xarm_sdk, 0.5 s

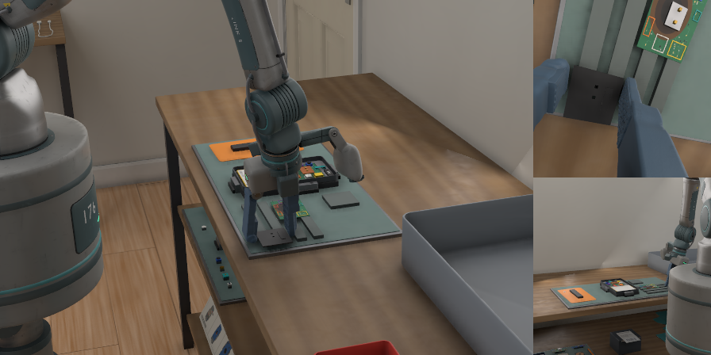R 500 33 28, 3 24 -97, 94 31 10, 56. Base. Camera 574 -1356 706, -7 92 -39, 100 6 -4
arm.set_servo_cartesian([500.2, 33.3, 27.8, 173.9, -12.8, 109.5])
arm.set_gripper_position(528)
base.move(0.0, 0.0, 0.0)

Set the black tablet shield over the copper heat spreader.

arm.set_servo_cartesian([498.8, 32.5, 27.7, 173.7, -12.8, 109.6])
arm.set_gripper_position(462)
base.move(0.0, 0.1, 0.0)
